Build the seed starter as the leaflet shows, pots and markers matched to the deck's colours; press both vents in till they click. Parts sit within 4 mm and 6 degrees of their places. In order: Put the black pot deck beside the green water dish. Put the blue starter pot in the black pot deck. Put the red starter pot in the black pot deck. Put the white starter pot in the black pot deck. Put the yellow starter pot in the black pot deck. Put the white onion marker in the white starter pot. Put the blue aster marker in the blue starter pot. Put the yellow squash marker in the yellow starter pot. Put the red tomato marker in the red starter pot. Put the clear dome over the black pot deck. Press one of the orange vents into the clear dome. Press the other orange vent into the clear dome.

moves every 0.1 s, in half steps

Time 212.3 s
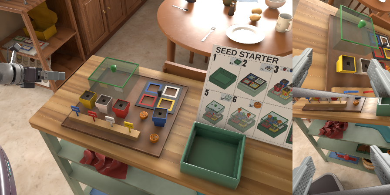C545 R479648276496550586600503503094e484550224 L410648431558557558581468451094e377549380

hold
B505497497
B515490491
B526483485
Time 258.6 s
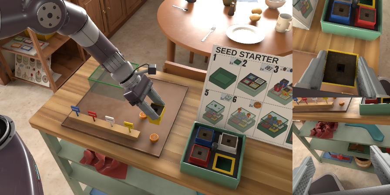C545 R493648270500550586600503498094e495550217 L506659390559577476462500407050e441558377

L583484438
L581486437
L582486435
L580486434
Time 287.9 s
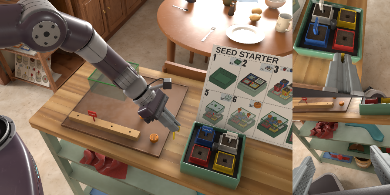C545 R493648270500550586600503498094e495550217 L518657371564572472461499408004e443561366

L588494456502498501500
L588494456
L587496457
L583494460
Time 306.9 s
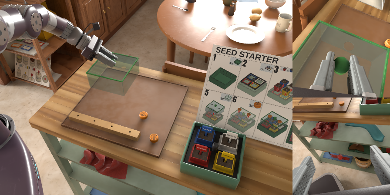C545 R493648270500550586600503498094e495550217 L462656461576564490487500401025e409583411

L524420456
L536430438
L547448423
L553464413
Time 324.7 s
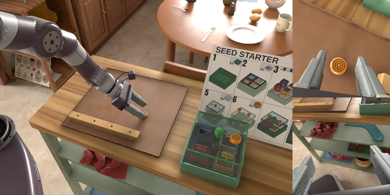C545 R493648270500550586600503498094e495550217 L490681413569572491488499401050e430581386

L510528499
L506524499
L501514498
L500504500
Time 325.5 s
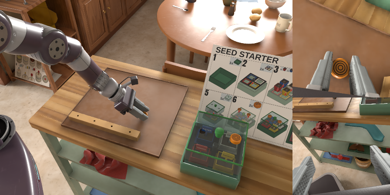C545 R493648270500550586600503498094e495550217 L492686412569572491487499401030e431586387

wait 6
L501498498
hold
L498498499
hold
L498496499
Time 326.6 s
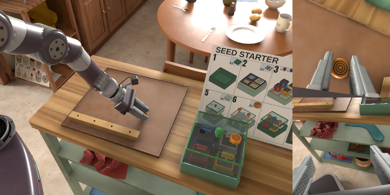C545 R493648270500550586600503498094e495550217 L492686412569572491487499401030e431586387

L498478499
L500458496
L511442486500502500500
L526434474500506500500
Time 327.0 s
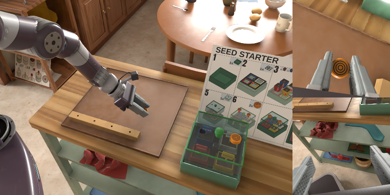C545 R493648270500550586600503498094e495550217 L493678411569572491487500401030e431579385

L543440456500508500500
L556450443500512500500
L562456437498514499500
L563456435498512499500
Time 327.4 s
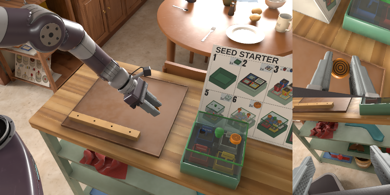C545 R493648270500550586600503498094e495550218 L505666400568572486480500402030e437570378

L562458437499512502500
L561456439500514500500
L562456437498514499500
L561458439498512499500
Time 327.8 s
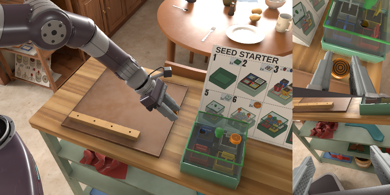C545 R493648270500550586600503498094e495550217 L519657386565573480471500404030e444564371

L557460441498510499500
L552462445500510500500
L540470459500508500500
L527480472498506499500
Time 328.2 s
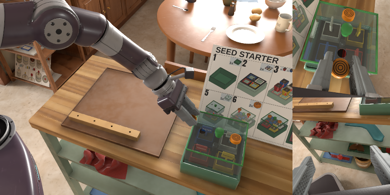C545 R493648270500550586600503498094e495550217 L531650374563573475464500407030e450560366

L513488487
hold
hold
hold
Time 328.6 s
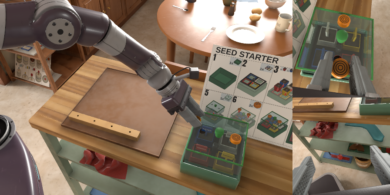C545 R493648270500550586600503498094e495550217 L533649372563573474463499407030e451559365

hold
hold
hold
L496498502
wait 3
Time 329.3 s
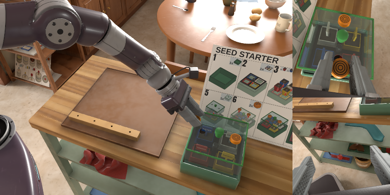C545 R493648270500550586600503498094e495550217 L533649373563573474463499407030e451559365

L512510496
L524520491
L526524492
L520524494501500498500
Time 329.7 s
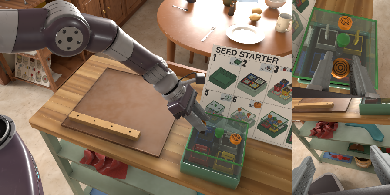C545 R493648270500550586600503498094e495550217 L538653371563573473462499407030e454564365

L509520496
L501516498
L497514501
L497514501
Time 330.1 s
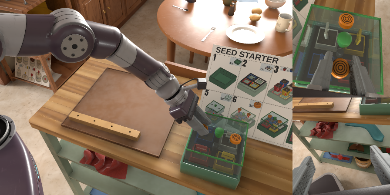C545 R493648270500550586600503498094e495550217 L539657371564572474462499407030e456568365

L497514501
L497514501
L496520500
L496526500
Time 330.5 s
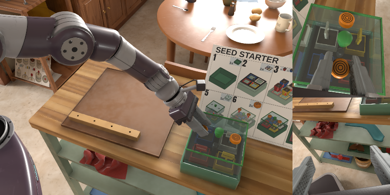C545 R493648269501550587600503498094e495550217 L539658371565572474462500407030e456569366

L497526501
L497524501
L497514501
L497504501
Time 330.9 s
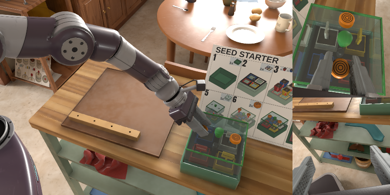C545 R493648269500550587600503498094e495550217 L539658371564572474462500407030e456569366

L497502501
hold
L497500501
hold
hold
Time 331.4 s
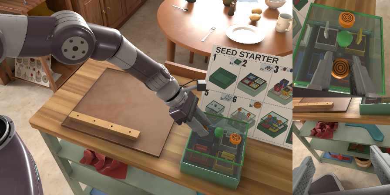C545 R493648270500550586600503498094e495550218 L539658371564572474462500407030e456569365

L497496501
L499492502
L500490500
hold
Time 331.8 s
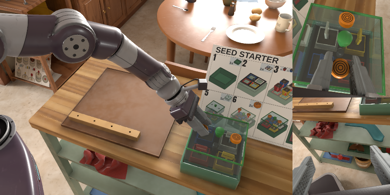C545 R493648270500550586600503498094e495550217 L539658371563573474462499407030e456568365

hold
hold
L497500501
L497504501
L497504501500500500500
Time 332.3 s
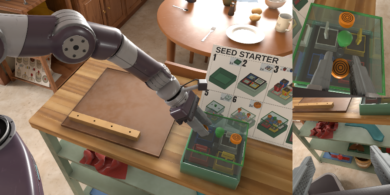C545 R493648270500550586600503498094e495550217 L539658371564573474462500407030e456568365

L497502501500500500510
hold
L497500501
hold
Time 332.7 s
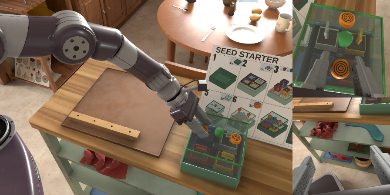C545 R493648270500550586600503498094e495550217 L539658371564573474462500407040e456569365

hold
hold
L493480503
L487460506
L479446508
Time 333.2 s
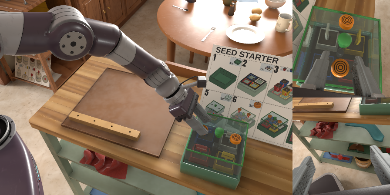C545 R493648270500550586600503498094e495550217 L538654371564573474462500407040e455565365

L469436512
L457430516
L450432521
L446438523
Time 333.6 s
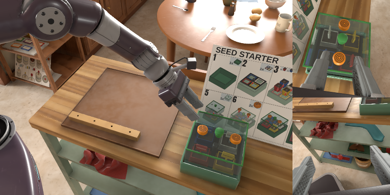C545 R493648270500550586600503498094e495550217 L531642374564572474463500407040e447552365

L449442522e456456499
L460456515e464470497
L472470511
L484484507
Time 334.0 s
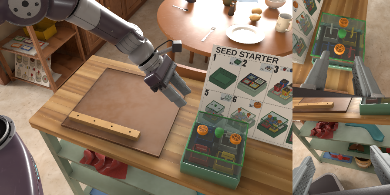C545 R493648270500550586600503498094e495550218 L521630378564572474463500407040e439545364

hold
hold
hold
hold
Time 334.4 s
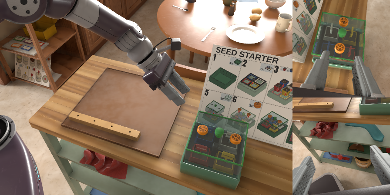C545 R493648270500550586600503498094e495550218 L521630378564573474462500407040e438545364

hold
hold
hold
hold
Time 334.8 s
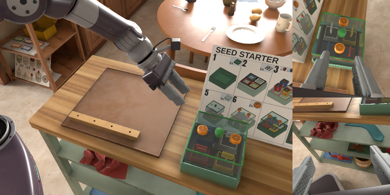C545 R493648270500550586600503498094e495550218 L521630378564573474462500407040e438545364

hold
hold
hold
hold
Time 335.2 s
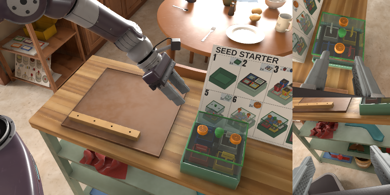C545 R493648270500550586600503498094e495550217 L521630378564573474462500407040e438545364

done
